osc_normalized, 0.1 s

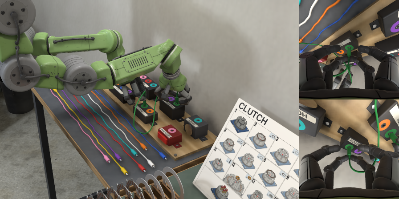R 628 -165 94, 34 25 -91, -60 80 0, 36, tips 18 -26 131, 18 26 130, -18 9 144, -18 -8 143. L 527 -74 78, 33 -26 -91, 60 80 0, 36, tips 18 26 131, 18 -26 130, -18 -9 143, -18 8 143. Base. Camera -161 -1246 904, 45 72 -52, 85 -53 1

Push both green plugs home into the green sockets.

[-0.004, 0.003, -0.018, 0.000, 0.000, 0.000, 0.42, 0.000, 0.000, 0.000, 0.000, 0.000, 0.000, 0.000, 0.000, 0.000, 0.000, 0.000, 0.000, -0.006, -0.001, -0.017, 0.000, 0.000, 0.000, 0.42, 0.000, 0.000, 0.000, 0.000, 0.000, 0.000, 0.000, 0.000, 0.000, 0.000, 0.000, 0.000, 0.000, 0.000, 0.000]
